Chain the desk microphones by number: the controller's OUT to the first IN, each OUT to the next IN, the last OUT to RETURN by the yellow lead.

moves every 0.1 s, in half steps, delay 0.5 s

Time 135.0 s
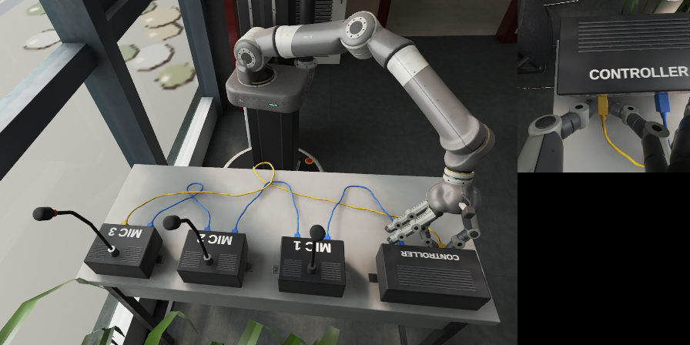C548 R599698356493588453402503521016t500478675i530626656m500517676r470625657e561615475

R499470510t500499501i500499501m500503501
R497452527t500498501m500505501
R487442548t500497502m500505502
R483438564m500504501
R478442571
R476448575
R477448577
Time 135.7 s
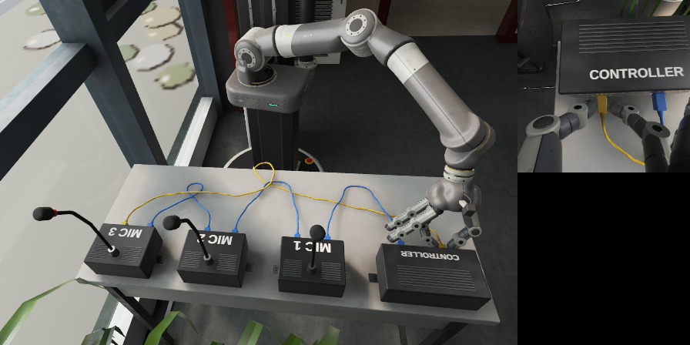C548 R599695357493588453402503521018t500477674i530626656m500518676r470625657e561613476

R478454569
R482466552e492470551
R490480531e498486532
Re499496510
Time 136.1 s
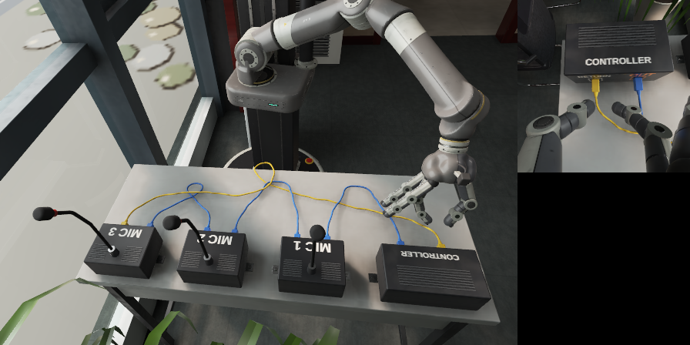C548 R595681372494588453402504521027t500474676i530625657m500524678r470625657e560594494

hold
R498500498
hold
hold
